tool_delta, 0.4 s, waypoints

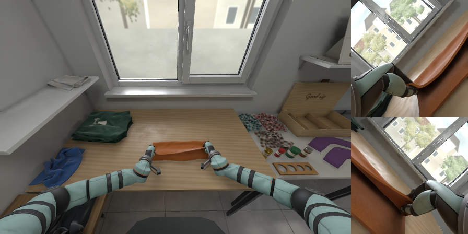R 188 643 443, -5 84 54, -8 -54 84, 0, tips 13 28 105, 19 41 105, 3 42 107. L -135 642 415, 4 84 55, -6 55 -83, 0, tips 12 -29 106, 15 -40 105, 6 -39 106. Base. Head 0 40. Camera 1532, 0 66 75, 100 0 0

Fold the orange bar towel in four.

R499501501500500500499t502523491i496486493m501491495 L499500501t502474490i502512495m498507495 B500500500
